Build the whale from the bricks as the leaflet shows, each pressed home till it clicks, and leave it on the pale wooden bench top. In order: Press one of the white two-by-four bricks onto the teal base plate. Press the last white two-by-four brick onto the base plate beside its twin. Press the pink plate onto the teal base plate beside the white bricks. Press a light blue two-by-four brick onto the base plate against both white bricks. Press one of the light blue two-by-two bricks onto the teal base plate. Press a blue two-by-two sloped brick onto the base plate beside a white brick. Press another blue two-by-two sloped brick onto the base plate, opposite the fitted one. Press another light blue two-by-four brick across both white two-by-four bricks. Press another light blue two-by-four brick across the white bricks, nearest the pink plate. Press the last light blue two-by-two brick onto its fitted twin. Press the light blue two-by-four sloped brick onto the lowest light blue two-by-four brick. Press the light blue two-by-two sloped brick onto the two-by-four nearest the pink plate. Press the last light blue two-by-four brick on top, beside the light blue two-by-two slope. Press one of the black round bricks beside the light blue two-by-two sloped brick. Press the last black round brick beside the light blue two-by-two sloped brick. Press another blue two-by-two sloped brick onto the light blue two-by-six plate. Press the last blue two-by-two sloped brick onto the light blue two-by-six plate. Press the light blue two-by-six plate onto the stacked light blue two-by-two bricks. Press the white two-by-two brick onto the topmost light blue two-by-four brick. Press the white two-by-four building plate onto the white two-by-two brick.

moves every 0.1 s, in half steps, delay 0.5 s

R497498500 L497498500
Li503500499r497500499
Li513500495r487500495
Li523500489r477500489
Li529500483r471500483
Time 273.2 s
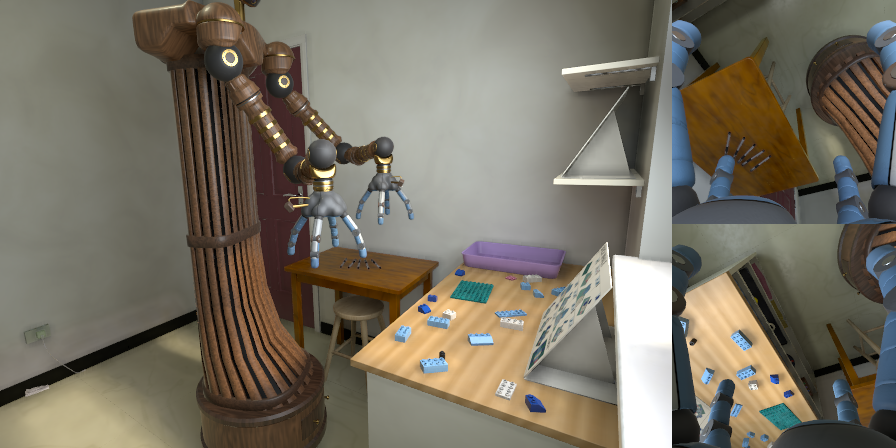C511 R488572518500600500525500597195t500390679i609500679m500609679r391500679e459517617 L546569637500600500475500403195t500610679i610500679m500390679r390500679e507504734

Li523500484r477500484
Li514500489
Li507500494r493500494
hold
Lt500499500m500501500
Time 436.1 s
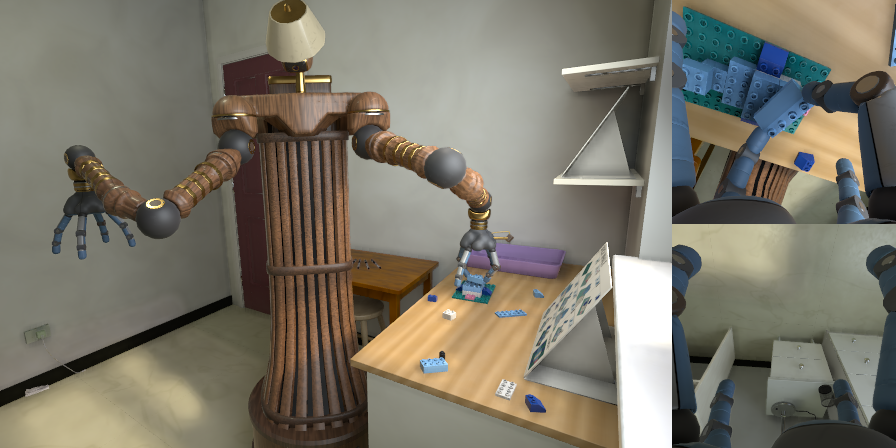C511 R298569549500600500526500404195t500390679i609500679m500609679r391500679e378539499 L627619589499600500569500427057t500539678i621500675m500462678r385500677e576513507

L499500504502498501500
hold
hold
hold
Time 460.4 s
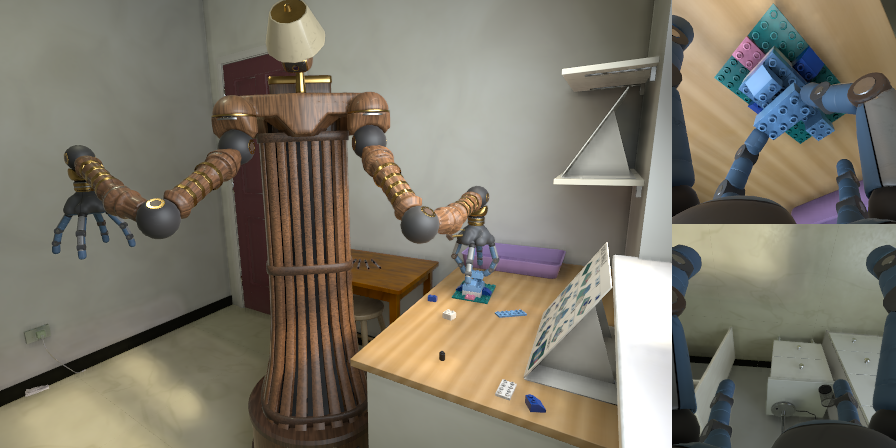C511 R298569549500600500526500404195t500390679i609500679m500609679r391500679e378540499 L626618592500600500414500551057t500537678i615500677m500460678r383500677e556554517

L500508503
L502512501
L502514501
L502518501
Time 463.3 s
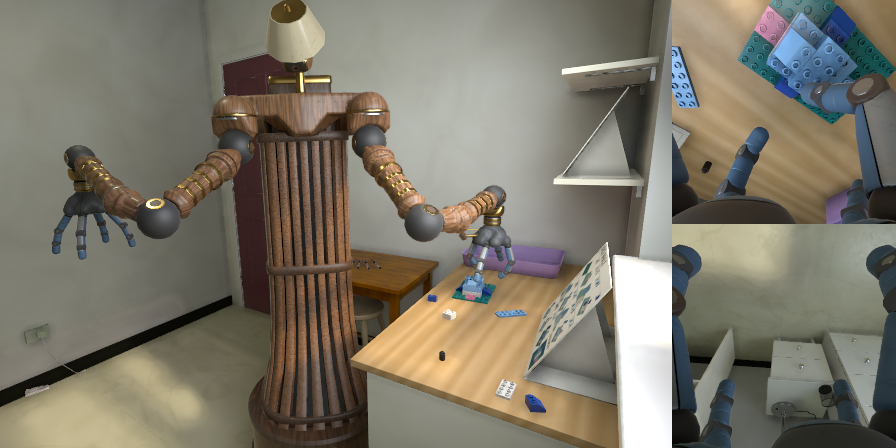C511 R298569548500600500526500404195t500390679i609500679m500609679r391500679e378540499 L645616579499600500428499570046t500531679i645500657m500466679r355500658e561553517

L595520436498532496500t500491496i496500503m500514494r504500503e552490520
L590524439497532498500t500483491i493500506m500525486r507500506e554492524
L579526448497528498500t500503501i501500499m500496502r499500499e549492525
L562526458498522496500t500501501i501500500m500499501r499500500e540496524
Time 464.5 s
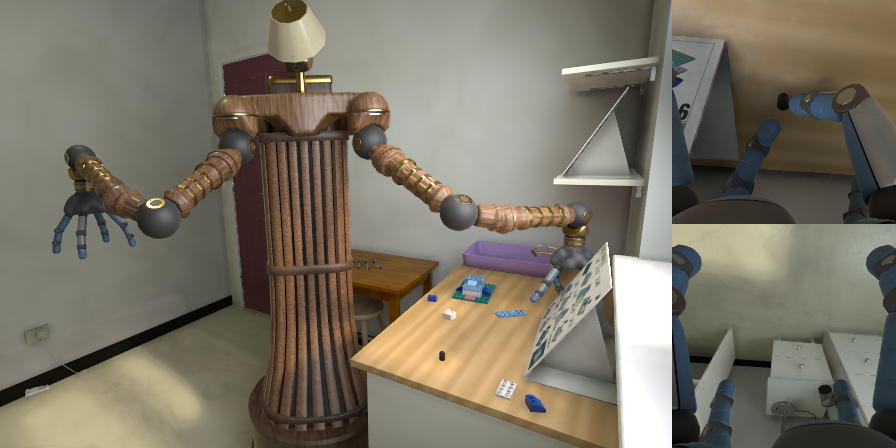C511 R299569549500600500526500404195t500390679i609500679m500609679r391500679e378539499 L690628547499600500474500597016t500519676i639500664m500484675r357500660e588548529

L497502500
L496510502
L496516502
L499520502
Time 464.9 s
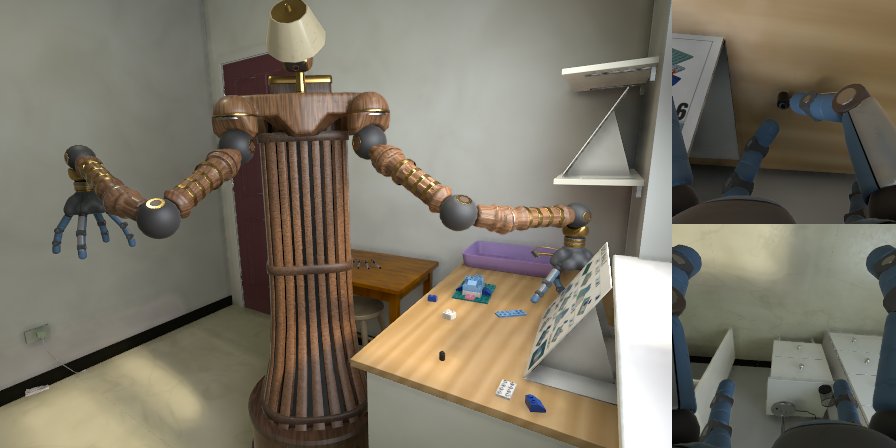C511 R298569549500600500526500404195t500390679i609500679m500609679r391500679e378539499 L690628547500600500474500597026t500523679i646500658m500477678r354500658e588548529

L499518502
L499512502
L499506502
hold
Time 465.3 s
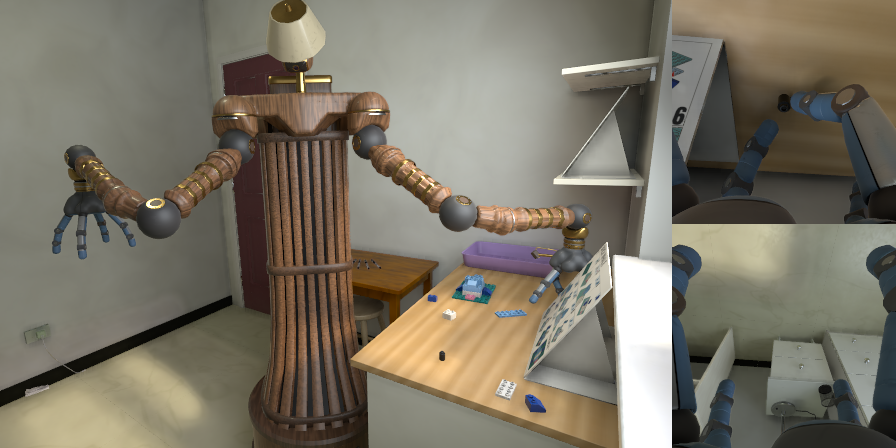C511 R298569549500600500526500404195t500390679i609500679m500609679r391500679e378539499 L689631547500600500474500596027t500523679i646500657m500477679r354500657e588550529

hold
Lt500496499m500502500
Lt500494499m500504500
Lt500495500
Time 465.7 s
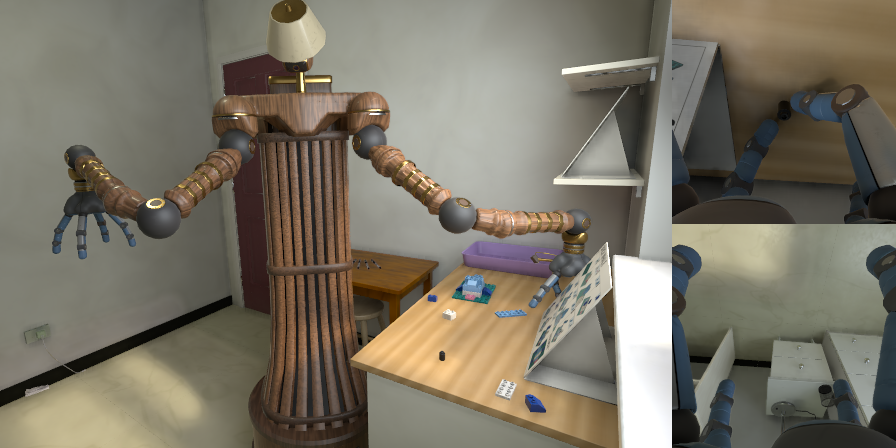C511 R299569549500600500526500404195t500390679i609500679m500609679r391500679e378539499 L689634547500600500474500596027t500523679i646500657m500477679r354500657e588551530

Lt500496500m500505500
Lt500496500m500505500
Lt500495500m500505500
Lt500495500m500505500
Lt500496497i499500501m500507496r501500501
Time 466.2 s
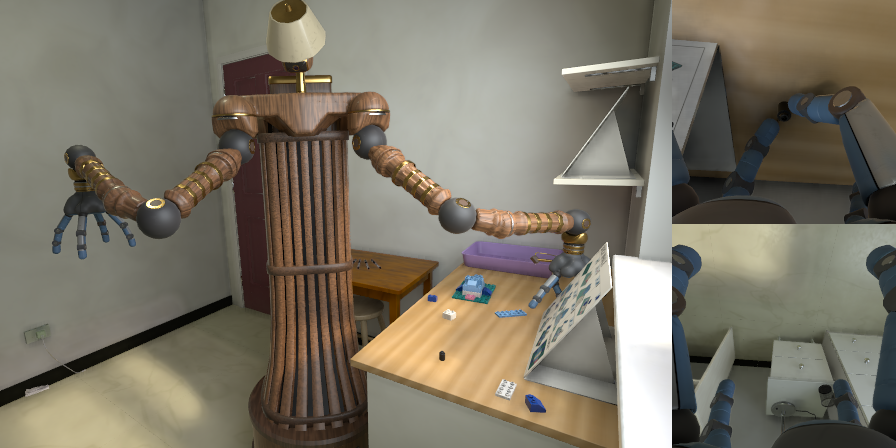C511 R298569549500600500526500404195t500390679i609500679m500609679r391500679e378539499 L689634547500600500474500596019t500518679i646500657m500480679r354500657e588551530

Lt500488491i494500505m500520487r504500504
Lt500480485i493500506m500531477r507500506
Lt500478485i492500506m501532477r508500506
Li492500506m501531478r508500506
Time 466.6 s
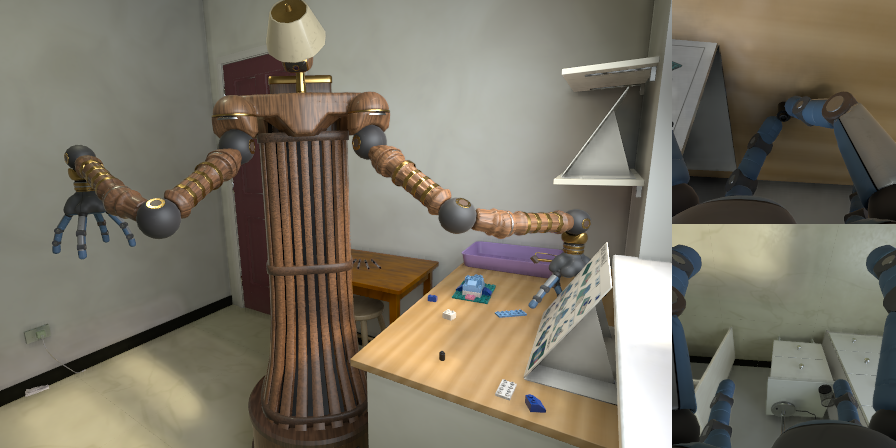C511 R298569549500600500526500404195t500390679i609500679m500609679r391500679e378539499 L689634547500600500474500596012t500515680i646500657m500483680r354500657e588551530

Li492500506r508500506
Li492500505r508500505
Li492500505r508500505
Li492500505r508500505
Li492500505r508500505
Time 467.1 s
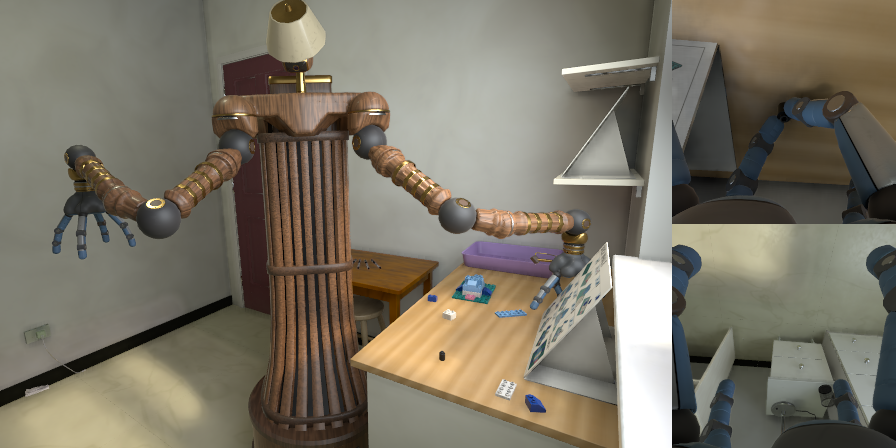C511 R299569549500600500526500404195t500390679i609500679m500609679r391500679e378539499 L689634547500600500474500596009t500514678i637500664m500486678r363500664e588551530

Li491500505r509500505
L497496500i491500504r509500504
Li493500503r507500504
hold
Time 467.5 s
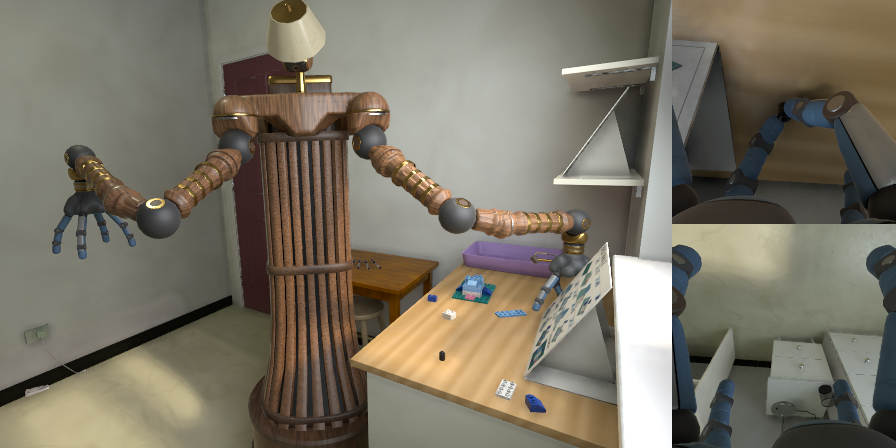C511 R298569549500600500526500404195t500390679i609500679m500609679r391500679e378539499 L689634547500600500474500596009t500514678i629500670m500486678r371500670e588551530

hold
L499482502
L498464503
L487448508500502500500e490482480
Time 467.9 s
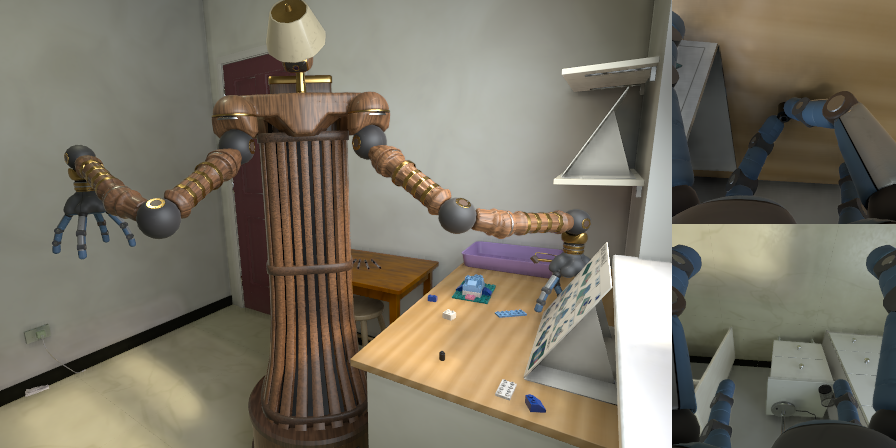C511 R299569549500600500526500404195t500390679i609500679m500609679r391500679e378539499 L689634547500600500474500596009t500514678i619500675m500486678r381500675e587551530

L471444516e479486475
L449446527500502500500e461500472
L425454540500504500500e445512473
L404466552500506503500e433524477
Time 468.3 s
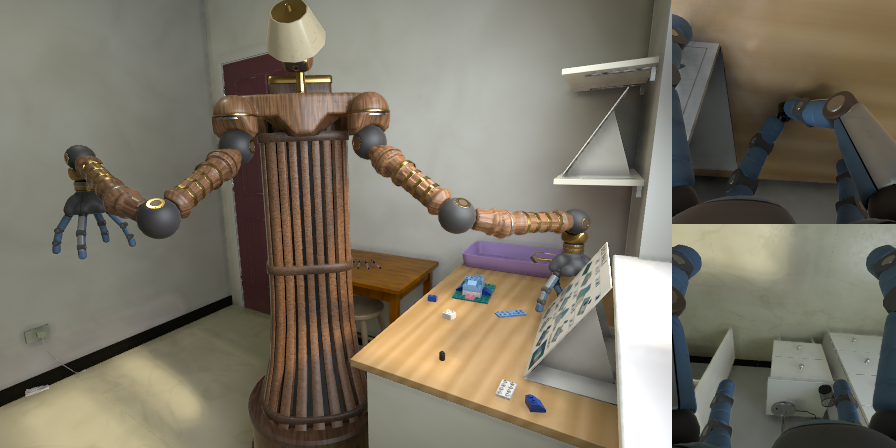C511 R299569549500600500526500404195t500390679i609500679m500609679r391500679e378539499 L689630547500600500474500597009t500514678i616500676m500486678r384500677e587550529

L391476559500506503500e427532482
L386482563500506503500e422536488
L383486564500506503500e425528488
L383490564500506503500e433502477
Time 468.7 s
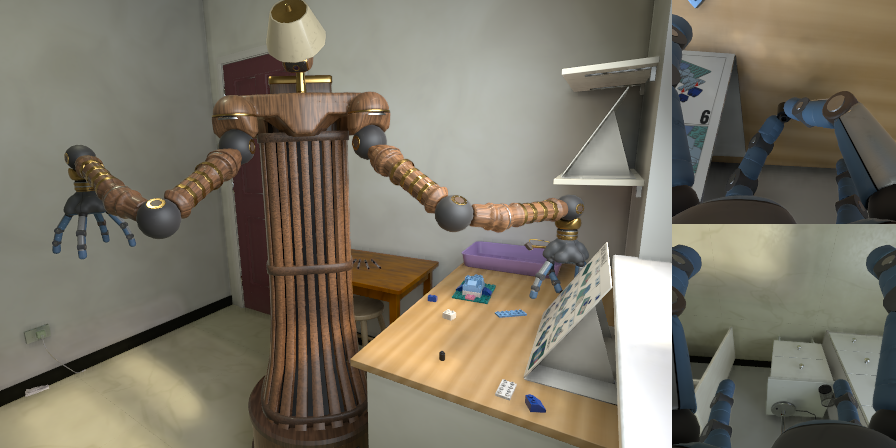C511 R299569549500600500526500404195t500390679i609500679m500609679r391500679e378540499 L681620551501600500476500597009t500514678i616500676m500486678r384500677e578550523

L383494564502506504500e443478466
L384498562502506504500e448476470
L387504562502506504500e446498486
L400506556502506504500e458494487
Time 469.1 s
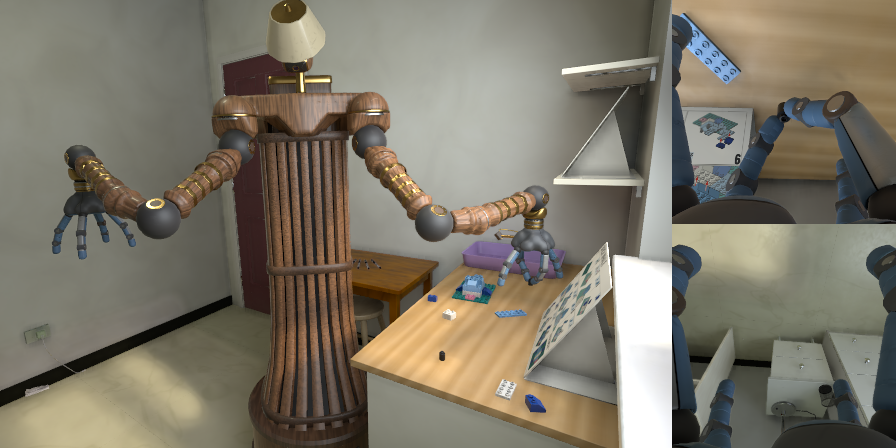C511 R298569549500600500526500404195t500390679i609500679m500609679r391500679e378540499 L657614564501600499480501598009t500514678i616500676m500486678r384500677e561556520

L417508547e473480483
L442510532500502503500e481486489
L466510520500502503500
L485508511
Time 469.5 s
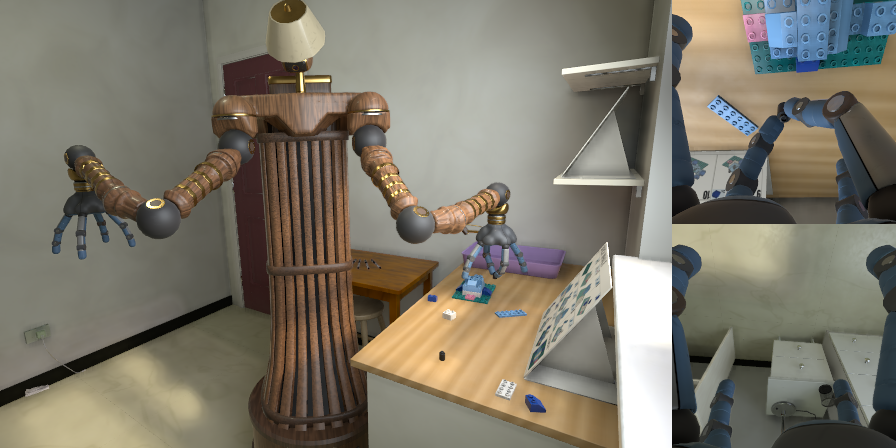C511 R298569549500600500526500404195t500390679i609500679m500609679r391500679e378540499 L632613578502600499485501599009t500514678i616500676m500486678r384500677e549554514

hold
hold
hold
hold
